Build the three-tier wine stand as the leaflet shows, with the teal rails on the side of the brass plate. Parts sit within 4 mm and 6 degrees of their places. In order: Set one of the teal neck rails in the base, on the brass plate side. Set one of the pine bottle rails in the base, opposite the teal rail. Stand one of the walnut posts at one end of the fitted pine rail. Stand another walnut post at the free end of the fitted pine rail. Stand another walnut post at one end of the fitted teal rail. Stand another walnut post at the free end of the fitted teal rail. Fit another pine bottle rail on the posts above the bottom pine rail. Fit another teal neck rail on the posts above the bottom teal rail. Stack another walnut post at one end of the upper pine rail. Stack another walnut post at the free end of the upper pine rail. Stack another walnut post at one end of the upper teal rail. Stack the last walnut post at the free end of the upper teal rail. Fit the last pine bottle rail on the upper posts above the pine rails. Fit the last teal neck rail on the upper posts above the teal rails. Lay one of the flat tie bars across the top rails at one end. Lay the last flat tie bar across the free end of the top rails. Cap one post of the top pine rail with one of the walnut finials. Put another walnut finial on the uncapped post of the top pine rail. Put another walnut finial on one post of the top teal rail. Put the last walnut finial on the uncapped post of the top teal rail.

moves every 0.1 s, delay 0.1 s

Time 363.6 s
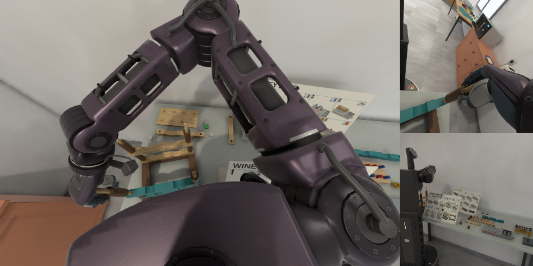C563 R448593254501600501438501421017t513525604i519555605m505554605r492536547l482535543e509533315

R500506500499500501500
R501511500e502516504
R501512501499500501500e502518504
R500509500e501517503
R500507500e502514503
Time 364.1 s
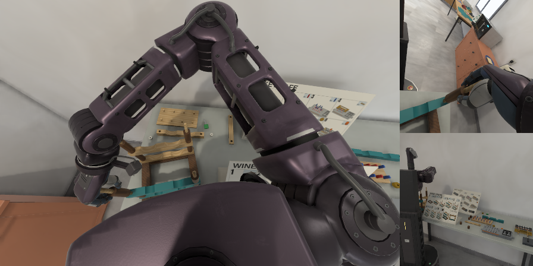C563 R448596254500600500438499421017t513525604i519555605m505554605r492536547l482535543e510537316

R499506499e502514503
R500505499e501513502
R499504499t500516495i499490497e501513502
R500504499e502512502
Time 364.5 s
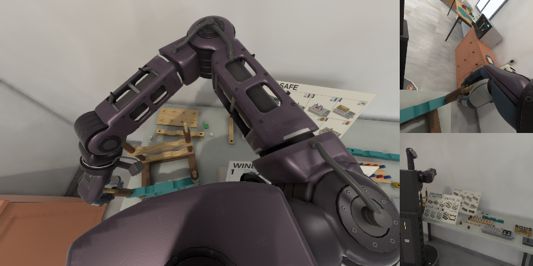C563 R448598254499600499438499421017t513525604i519555605m505554605r492536547l482535543e510542317

R500504500e501510501
Re500508500
hold
hold
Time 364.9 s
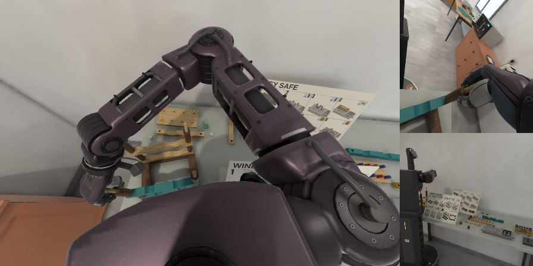C563 R448599254499600499438499421017t512525604i519555605m505554605r492536547l482535543e511547317

hold
R500505499
R500509499
R500510499t502517494e502517501
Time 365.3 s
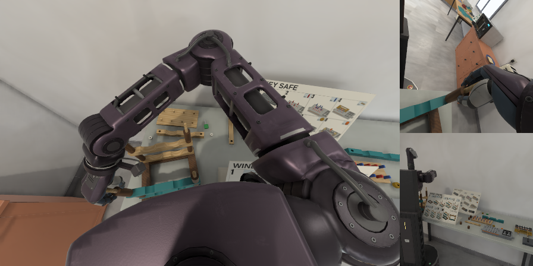C563 R448601255499600500438499421017t512525604i519555605m505554605r492536547l482535543e511547318

R499506499t501513496i499493498m500494498e501518500
Rt500504499i500498499m500498499e502518500
Rt500499500i500501500m500501500
Rt500497500i500503500m500503500
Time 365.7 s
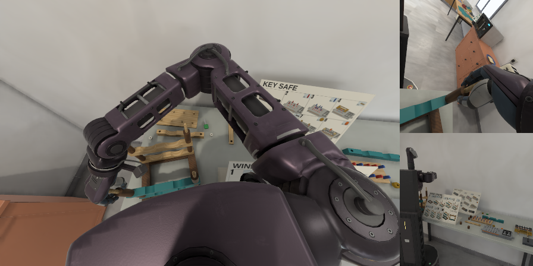C563 R448603254499600499438499421018t512524604i520556605m505554605r492536547l482535543e511554318

Rt500495500i500505500m500505500
Rt500490500i500510500m500510500r500500503l500500502
Rt500492500i500506500m500508500r500499503l500499503
Rr500498506l500498505
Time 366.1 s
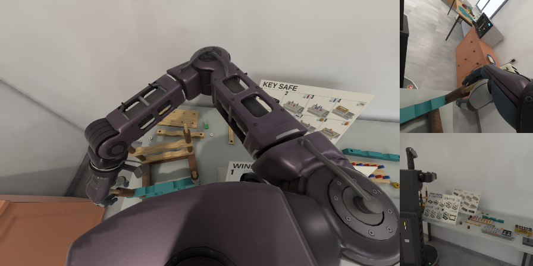C563 R448604254499600499438499421034t512517604i520563605m505562605r492536549l482535544e511555317

Rt500499500m500501500r500499503l500499502
Rr500500503l500500501
Rr500500502l500500501
hold
Rr500500502
Rl501500501
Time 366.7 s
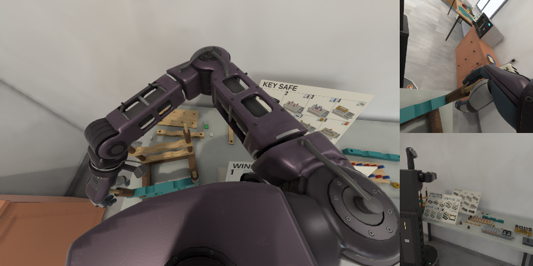C563 R448604254499600499438499421038t512514604i520564605m505565605r492534555l482533548e511555317

Rr500500501l501500501
Rl500500501
Rl500500501
Rl500500501
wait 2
R500493500e501506500
R500485500
R500472499
